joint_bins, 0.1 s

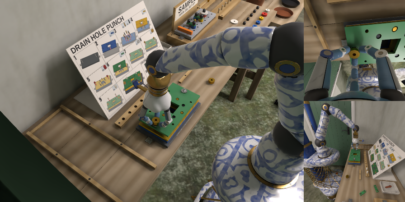R joints -53 21 -45 113 19 52 123, 449 105 69, 0 0 -100, -57 -82 0, 27, tips 0 -21 147, 19 10 146, -18 11 146. Torso joints 439. Base. Camera 166 562 768, 37 -56 -75, -82 -57 2

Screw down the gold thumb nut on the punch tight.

131 127 131 128 126 128 86 62 128 128 128 128 128 128 128 128 128 128 128 128 128
